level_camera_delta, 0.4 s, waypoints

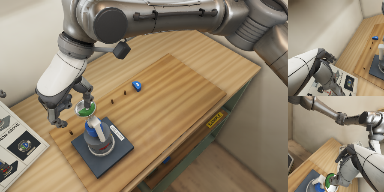R -163 389 241, 0 100 1, -70 1 -71, 32, tips 13 17 134, 16 84 135, 7 47 80, -11 43 71. L -364 400 246, 0 100 0, 19 0 -98, 104, tips 9 10 133, 25 -112 135, 6 -113 135, -11 -113 131. Base. Camera 1491, -2 80 59, 100 2 0

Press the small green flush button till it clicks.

R499508499500500500501t500500500i500500500m500500500r500500500 L501500500 B500500500
